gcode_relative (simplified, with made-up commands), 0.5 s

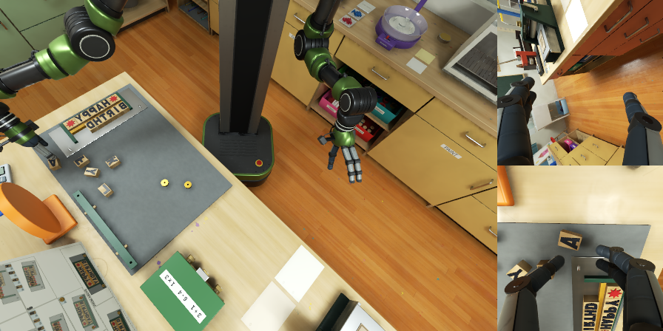R 400 -698 72, -1 0 -100, -64 -77 0, 46, tips 0 -32 145, 12 31 147, -12 31 147. L 495 294 176, 77 14 -62, -61 -9 -78, 126, tips 0 75 145, 12 -74 147, -12 -74 147. Base. Camera 793 -92 869, -41 10 -91, 2 99 10

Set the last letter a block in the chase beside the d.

T1 G91 G1 X17.0 Y0.5 Z-1.3 A0.3 B-0.1 C-15.4 S46.0
